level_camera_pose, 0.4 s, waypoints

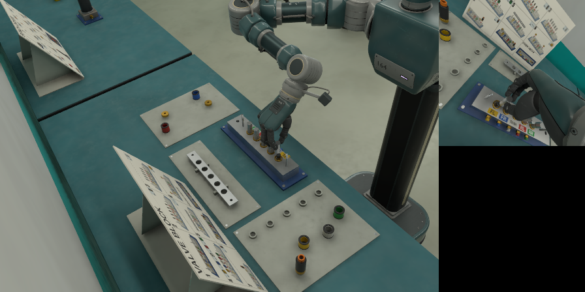R 76 824 807, 0 100 0, -84 0 -54, 9, tips 15 31 124, 24 57 125, 6 54 125, -10 42 58, -22 41 52. Base. Camera 1733, -8 71 70, 99 11 0
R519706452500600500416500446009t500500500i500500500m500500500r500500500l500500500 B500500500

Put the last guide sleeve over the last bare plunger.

R520708451500600500416500446000t501507498i499495498m500499499l501500501
